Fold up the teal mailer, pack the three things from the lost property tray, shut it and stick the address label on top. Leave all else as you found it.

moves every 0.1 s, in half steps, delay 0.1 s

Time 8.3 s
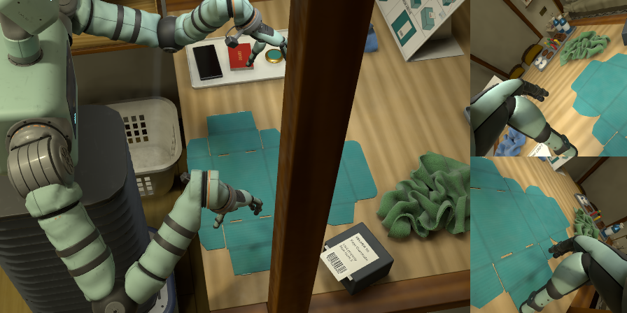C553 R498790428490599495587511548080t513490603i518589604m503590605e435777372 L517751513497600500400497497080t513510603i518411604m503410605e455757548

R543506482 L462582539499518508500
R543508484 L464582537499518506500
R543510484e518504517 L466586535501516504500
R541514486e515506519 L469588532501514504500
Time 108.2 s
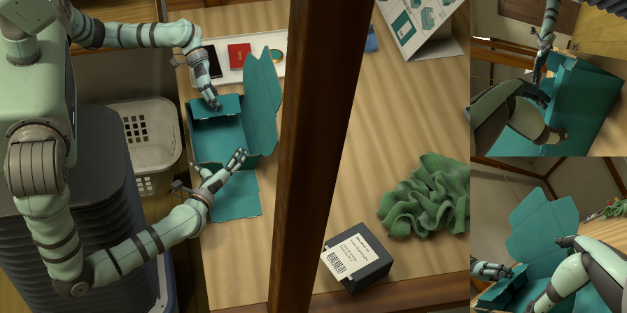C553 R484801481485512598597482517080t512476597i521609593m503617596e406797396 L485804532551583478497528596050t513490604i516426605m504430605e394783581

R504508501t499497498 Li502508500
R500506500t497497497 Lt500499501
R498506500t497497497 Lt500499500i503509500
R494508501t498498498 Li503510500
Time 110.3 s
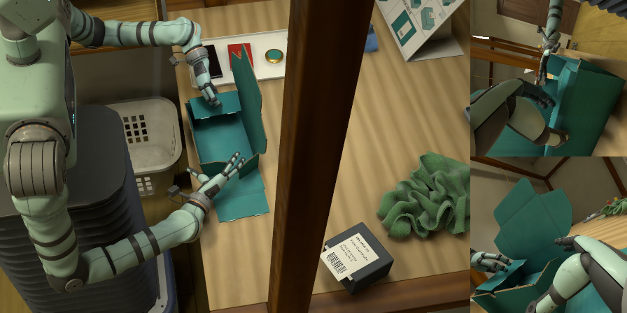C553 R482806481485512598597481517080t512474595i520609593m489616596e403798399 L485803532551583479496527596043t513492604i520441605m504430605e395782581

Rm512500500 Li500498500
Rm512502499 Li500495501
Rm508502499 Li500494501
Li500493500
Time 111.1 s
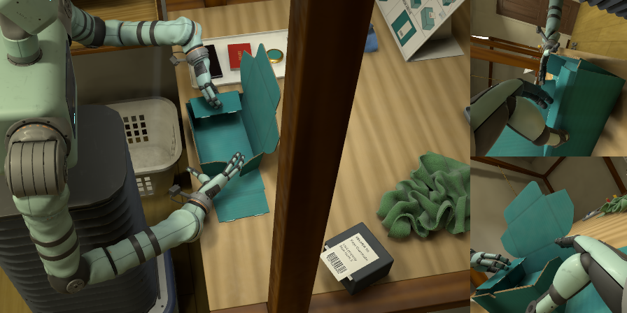C553 R482806481485512598597483517080t512474595i520609593m503617596e403798398 L485803532551583479496527596048t513491604i518430605m504430605e395782581

hold
hold
hold
R503480494496496499500 L500502498i501500500
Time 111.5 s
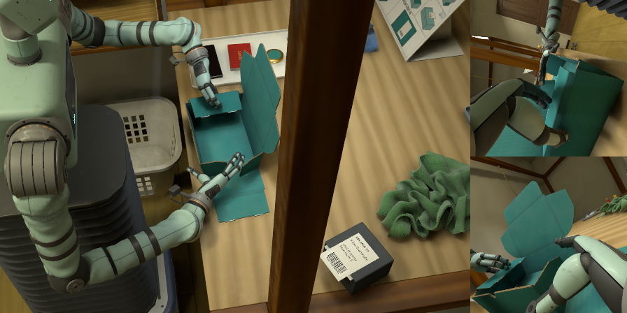C553 R482806481485512598597483517080t512474595i520609593m503617596e403798398 L484803532551583479496527596049t513491604i517429605m504430605e394782581

R508462489492492497500 L500506498i501501500
R516470472486494496500 L498508498
R523486459482500497500 L498508498i501502500
R522504461482504497500 Li501502500
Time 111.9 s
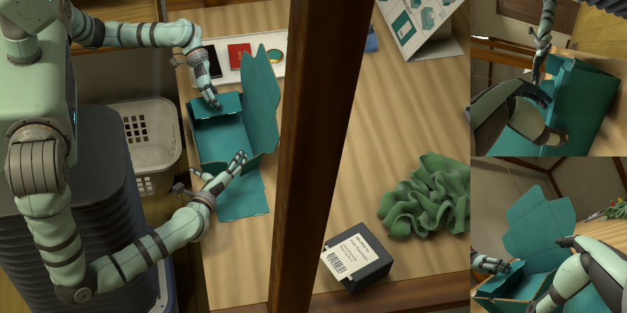C553 R485801475482522596596483522080t512474595i520609593m503617596e411794387 L485805532551583479496527596049t513491604i517429605m504430605e394783581

R518520472486502496500 L498500500i501502500
R510532487490502497500
R501536504
R490526525 Li500502500
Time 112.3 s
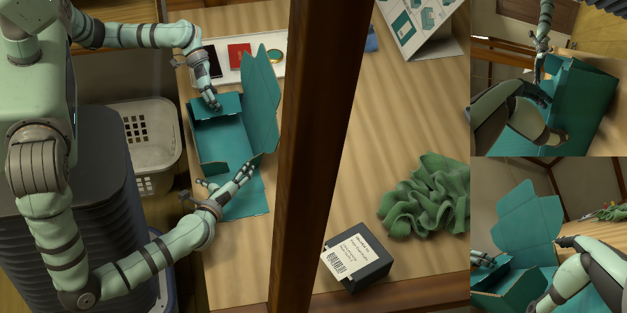C553 R488808472484529594596482521080t512474595i520609593m503617596e412794387 L485805532551583479496527596049t513491604i518430605m504430605e394783581

R484510540498500500500
R481500548i500502498
R481498546
R488498526
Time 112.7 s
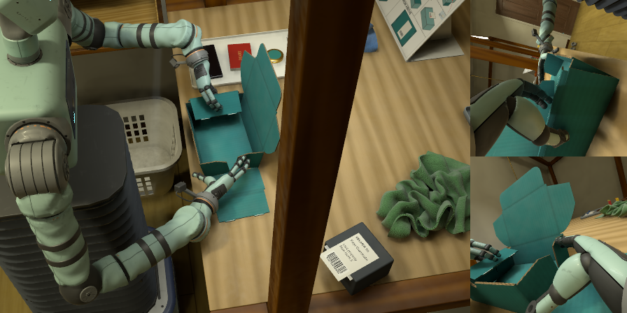C553 R485810482484530594596482521080t512474595i520609593m503617595e411795392 L485805532551583479496527596048t513491604i518430605m504430605e394783581

R497496506
R507496483
R513492466
R513476466506498501500 L498494498
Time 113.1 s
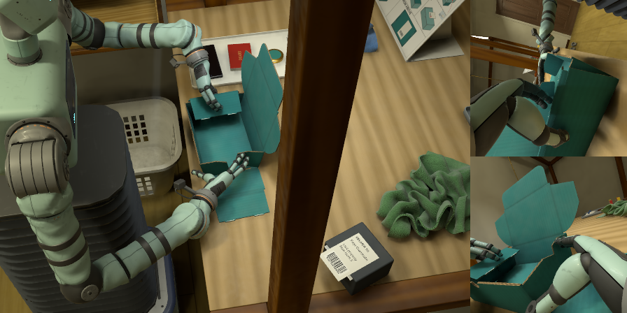C553 R485810481484530594596483522080t512474595i520609593m503617595e412795391 L485805532551583479496527596048t513491604i518430605m504430605e394783581

R509462479512498502500 L498490498
R507458497514498502500 L498488500
R502466510512498502500 L498488500
R499480522510498502500 Li501501501
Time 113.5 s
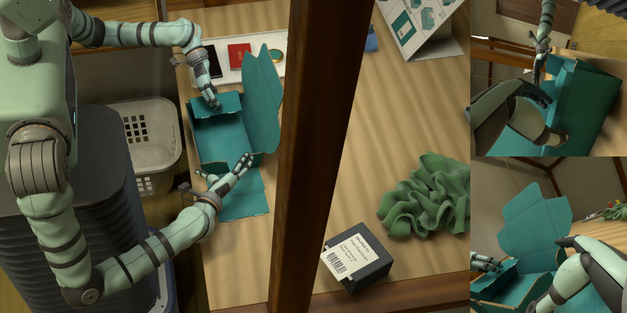C553 R488802478482522596596482522080t512474595i520609593m503617595e414794389 L484803532551583479496527596049t513492604i518431605m504430605e394782581

R496492526
R496498516504500501500 L498496500
R497498506
R498498500500500500500t499500500
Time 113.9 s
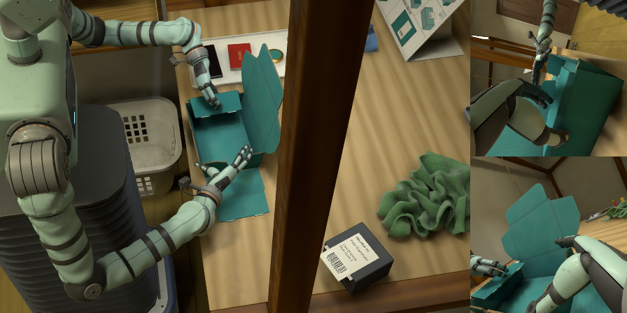C553 R487801482482518597596482521080t512474595i520609593m503617595e414795393 L484803532551583479496527596049t513492604i518431606m504430605e394782582

Rt492502500
Rt492503501 Li500500499
R496504499t493503501
R494512499
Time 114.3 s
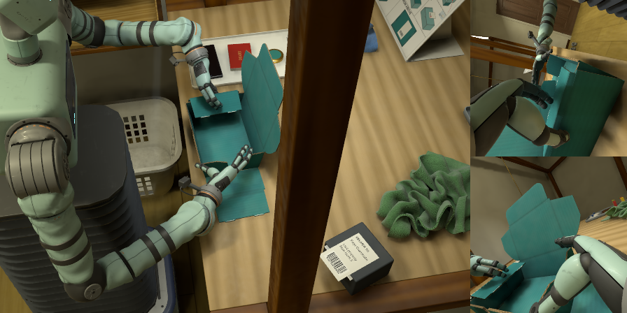C553 R487801482482519597596482522080t506476596i520609593m503617595e414795392 L484803532551583479496527596049t513492604i518431606m504430605e394782582

R496512499t497502500
R496508499t503498500
R494508499t506497499 Lt500499501i500501500
R492508499t507497499
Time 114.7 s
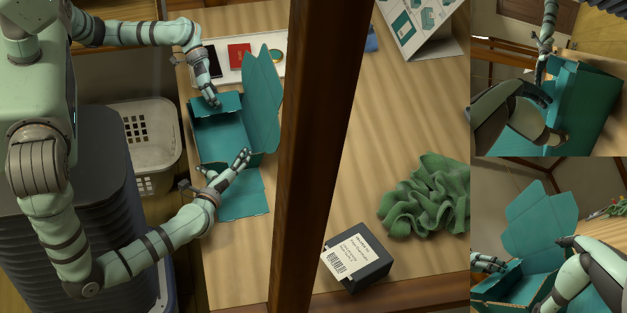C553 R487804482482519597596482522080t505478597i520609593m504618595e412796394 L484803532551583479496527596049t513492604i518430605m504430605e394782582

R490506498t505496498m498499501
R490506498m496499501
R492504499m494498502 Lt500496499i500504500m500501500
R494504499m492498502 Lt501489499i500508500m500504500
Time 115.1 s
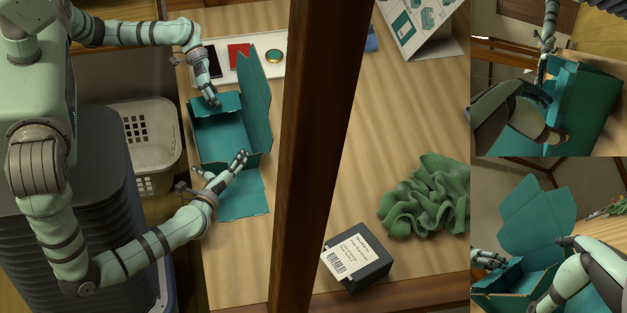C553 R485806482482519597596482521080t511475596i520609593m506618595e410796395 L484803532551583479496527596049t513492605i518430605m504430605e394782582

Rm490498501 Lt501482497i499513499m500506499
Rm489498500 Lt501487498i500509499m500504499
Rm489499499 Lt500490499i500508499m500506500
Rm492499498 Lt499498500i500504500
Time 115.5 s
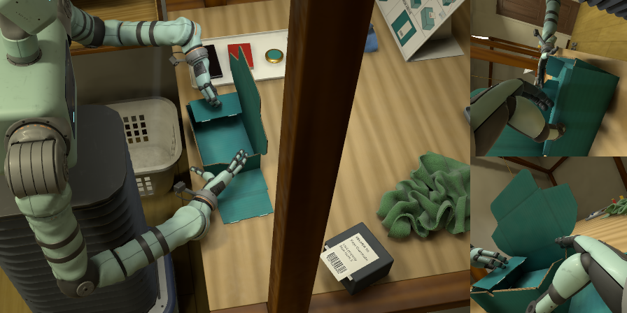C553 R484806482482519597596481521080t511474596i520610593m502617596e409797395 L484803532551583479496527596032t514481604i517438605m504435604e394782582

Rm494500499
R498502498m496500499 Lt499499500i500502500m500501500
Rm499500501 Lt499500500i501500500
Rm501499502 Lt500501500m500499500
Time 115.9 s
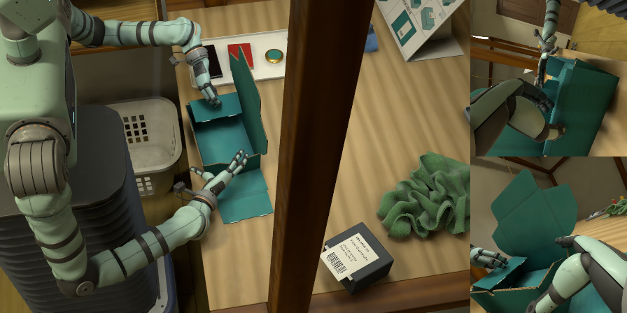C553 R484806482482519597596481521080t511474596i520610592m501618594e409797395 L484803532551583479496527596030t513482604i517440605m504439605e394782582

Rt500505503m501500501 Li500499500
Rt501513507 Lt499501500
Rt503520509m499499501 Lt499501500
Rm498498501
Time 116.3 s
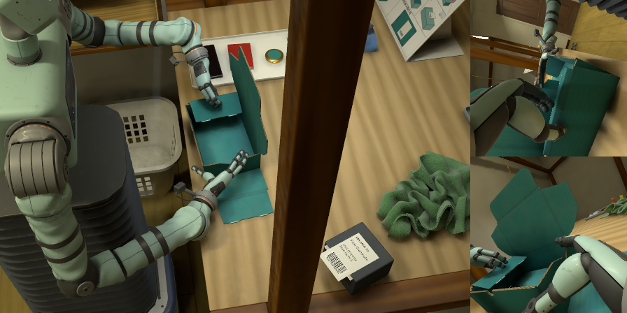C553 R484806482482519597596482521080t512482600i520610592m505618595e409797395 L484803532551583479496527596032t513483604i517439605m504438605e394782582

Rm497497501 Lt500501500
Rt501508501m496497501
Rt500507500m495497501 Lt500501500
Rm494498502 Lt500503500i501495500m500496500
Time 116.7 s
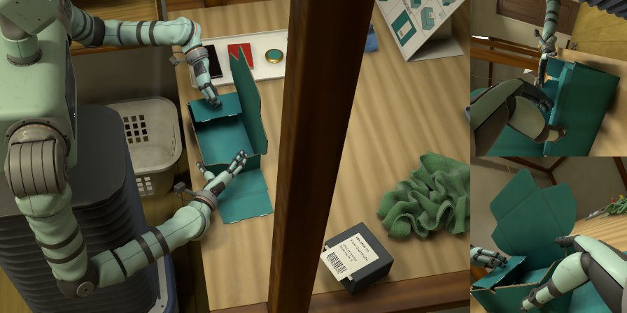C553 R484806482482519597596482522080t514495605i520610592m504616595e409797395 L484803532551583479496527596033t513484604i517439605m504438605e394782582

Rm493499502 Lt500507500i501490500m500492500
Rm494500501 Li501489500
Rm494500501 Li501491500
hold
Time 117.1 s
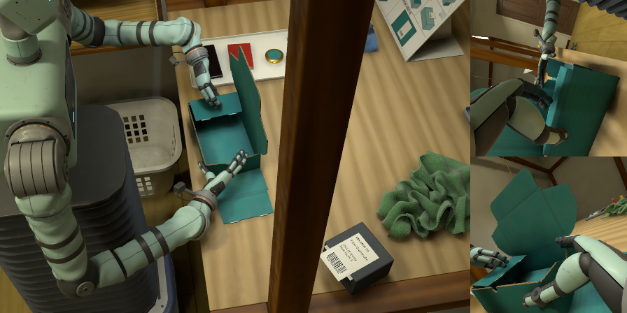C553 R484806482482519597596481522080t514499604i520610592m503618596e409797395 L484803532551583479496527596047t513490604i518429605m504431605e394782582

hold
hold
Li500501500
L501504496495498503500t500494500i500505500m500505500
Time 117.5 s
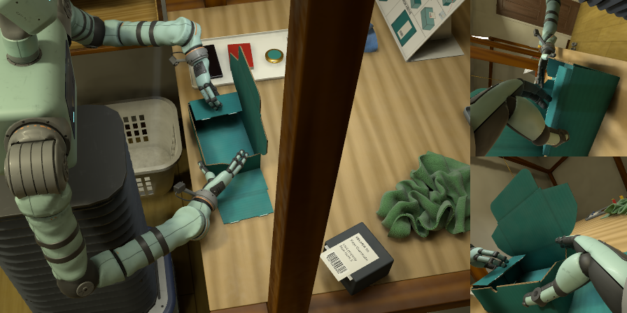C553 R484806482482519597596481522080t514499604i520611592m503618596e409797395 L484803532551583479496527596050t513491604i518426605m504430605e395782582

L500514490486494510500
L502520490489492508500i500506500
L505520495505490497500t500500501i499500500m500504500
L506520499520490491500t500501500i500499500m500504500
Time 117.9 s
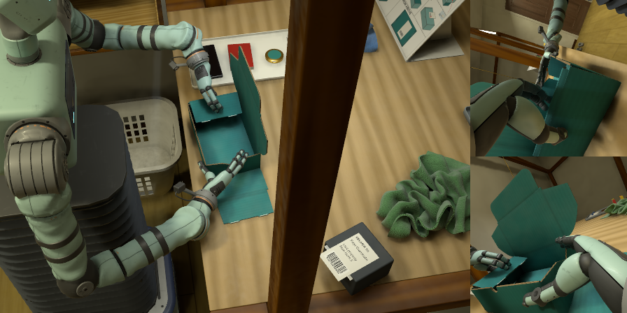C553 R484806482482519597596481522080t514499604i520611592m503618596e409797395 L485807531550584478490531595042t512488605i518430605m504435605e393784579

L504518499525488496500m500504500
L502514498522488499500t501497499i500503500m500500501
Rt500502500m501500498 L500510502518490499500t501493499i500506500m500501500
Rt500504500m502504495 L499508504514492498500e496508489
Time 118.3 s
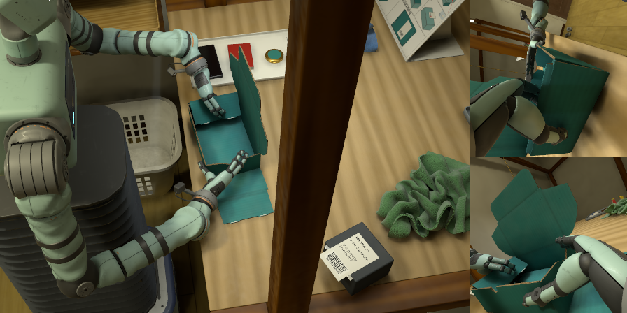C553 R484806482482519597596481522080t514499604i520611592m503618596e409797395 L486811532553585496483516597039t513486604i518431605m504437605e393785578

Rt500505501m503506493 L499506504514492498500t500494500i500505500m500502500e496508487
Rt500505500m501502495 L499506504512494498500t500495500i500505500m500503500
Rt500505500m499497500 L499506504510494498500t500494500i500506500m500503500
Rt500505500m496492506 L499504504509494497500t501493499i500507499m500504499
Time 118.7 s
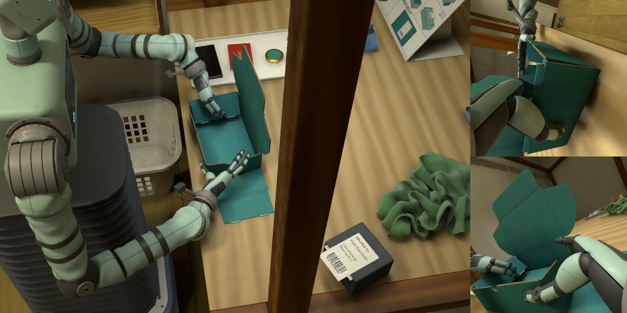C553 R484807482482519597596482522080t514504604i520611592m506621590e409796395 L486813533554584506478507597030t513480604i518436605m504439605e392787575

Rt500505499m494490510 L497502504509496497500t501492498i500507499m500504499
Rt500505499m494493508 L499504504510496498500t500496499i500504499
Rm497492508 L500504502509494497500t500496500i500504500m500503500
Rt500504499m500498503 L500504502507492497500t501495500i500505500m500503500
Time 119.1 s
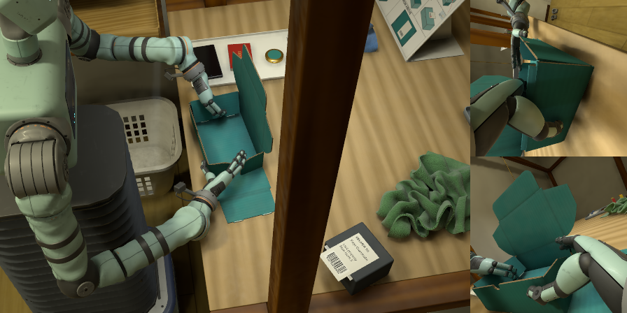C553 R484806482482519597596482522080t514510603i520611592m500612600e409796395 L486813534555582513475501597023t512477603i518439605m504442604e391788574

Rm503503498 L502506500503492494500t501493499i500506500m500504500
Rm503506495 L502506500501492494500t502492498i500506499m500504499
Rt500502499m502506495 Lt502490497i499506499
Rt499503499 Lt503488496i499507498m500503499
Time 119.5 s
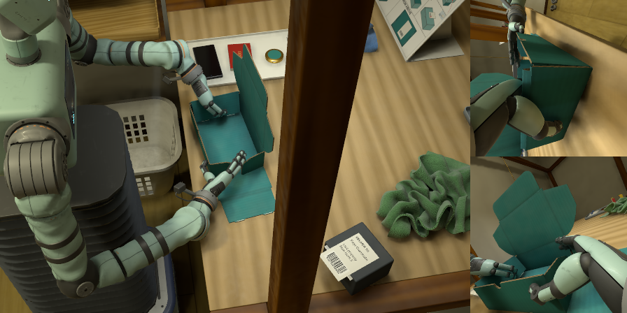C553 R484806482482519597596482522080t514512603i520611592m503615598e409796395 L486814534557580517470501595020t512475604i518442605m503444605e389789572

Rt498503498 L500498500m500504499
Lt503486496i500510498m500507499
hold
hold
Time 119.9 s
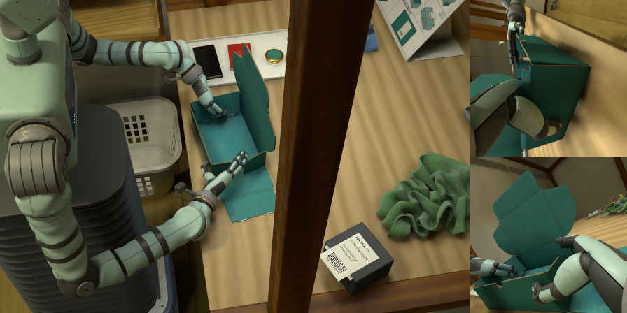C553 R484807482482519597596482522080t513515601i520611592m503617596e409796395 L487814534557580517470501595018t512474603i517443605m503445605e389789571

hold
Ri500503497
R496496499 L500500502t503491498i500505499m500504499
R494494499 L500502502498500498500t503489497i500506498m500505498
L500502502t503487497i499507498
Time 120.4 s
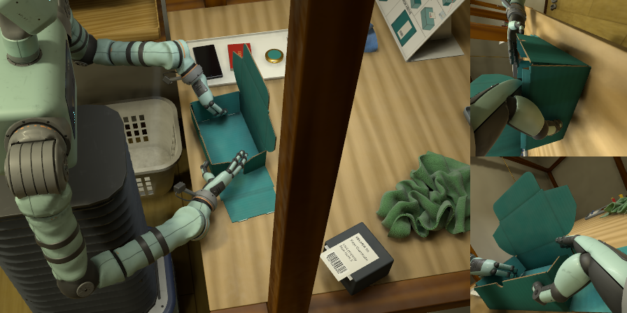C553 R484806482482519597596482522080t512515601i520611592m503617596e409796395 L487814535557580517470501595017t512474604i518443605m503446605e389789571

Lt503486496i499509498m501506498
R498498502
Lt504485495m501507497
Li500509497
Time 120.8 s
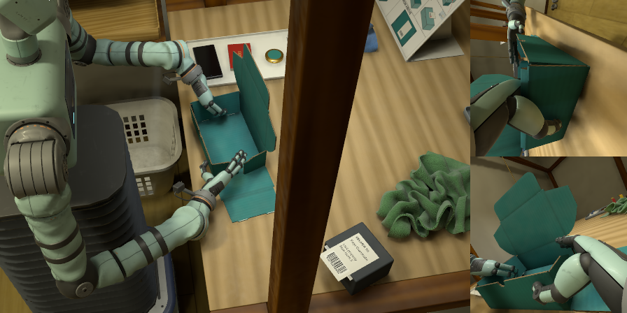C553 R483806482482519597596482522080t512515601i520611592m503617596e409796395 L487814535558580517470502595016t512474604i517444605m504446605e388789571

hold
R498496500
R494494499
hold
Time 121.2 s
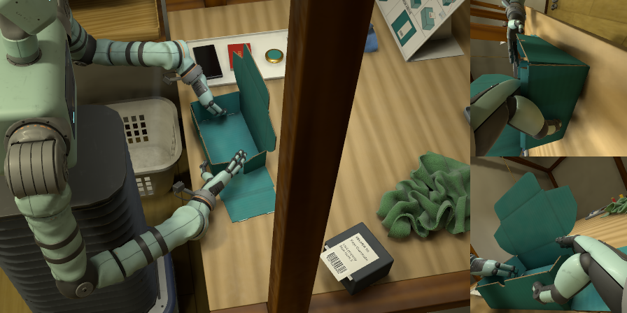C553 R483806482482519597596482522080t512515601i520611592m503617596e409796395 L487814535558580517470502595015t512473603i518444605m504446605e388789571

hold
hold
L500506500t504487496
L500512500t504488497i500507498m500506498
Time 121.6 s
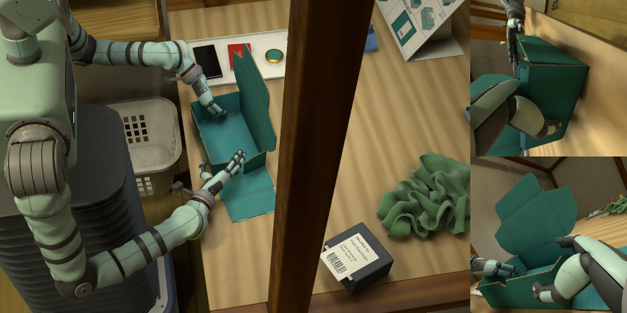C553 R483806482482519597596482522080t512515601i520611591m503617596e408796394 L487814535558580517470502595015t512473603i518444605m504446605e388789571

L498516500t505489497i500506499
L500518500t505490497i500505499
L500520500i500503499m500504499
L500524500t502491497i500503499m500502500
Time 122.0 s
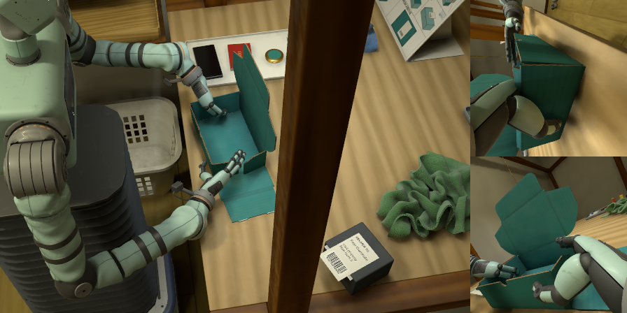C553 R483806482482519597596482522080t512515601i520611591m503617596e408796394 L487816535558580517470502595013t512473603i518448604m504449604e388790571

L500528500
L500530500
hold
Lt504490498
